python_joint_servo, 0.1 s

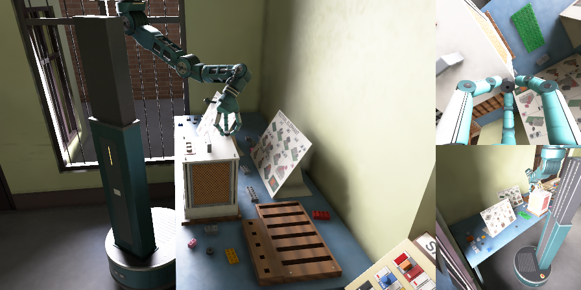R joints 90 55 42 -39 -110 -76, 17 -536 1061, 0 0 -100, 92 -39 0, 29, tips 0 -23 152, 20 11 152, -20 12 152. Torso joints 828. Base. Camera -977 -1102 1565, 76 47 -44, 52 -85 -1
arm.servo_j([1.569, 0.960, 0.731, -0.678, -1.921, -1.332])
arm.gripper.move(0.029)
arm.move_thumb(0.000, -0.023, 0.152)
arm.move_index(0.020, 0.011, 0.152)
arm.move_middle(-0.020, 0.012, 0.152)
torso.move(0.828)
base.move(0.000, 0.000, 0.000)

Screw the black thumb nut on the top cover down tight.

arm.servo_j([1.558, 0.818, 1.027, -0.716, -1.784, -1.747])
arm.gripper.move(0.031)
arm.move_thumb(0.000, -0.024, 0.152)
arm.move_index(0.021, 0.012, 0.152)
arm.move_middle(-0.021, 0.012, 0.152)
